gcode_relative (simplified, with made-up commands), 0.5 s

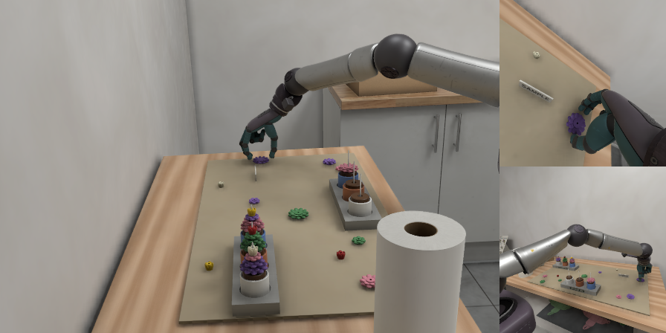R 714 -353 36, 0 0 -100, 100 -1 0, 49, tips 15 15 124, 24 78 125, 6 78 126, -10 40 66, -21 39 60. Base. Camera 623 1150 575, 8 -93 -36, -100 -6 -5

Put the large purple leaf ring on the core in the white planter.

G91 G1 X0.1 Y0.5 Z-6.8 A0.0 B0.0 C0.0 S26.6
M100 (thumb) 0.5 8.7 -1.3
M100 (index) -0.3 -4.2 -0.3
M100 (middle) 0.0 -5.3 -1.2
M100 (ring) 0.0 -0.2 -1.4
M100 (little) -0.2 0.6 -2.6
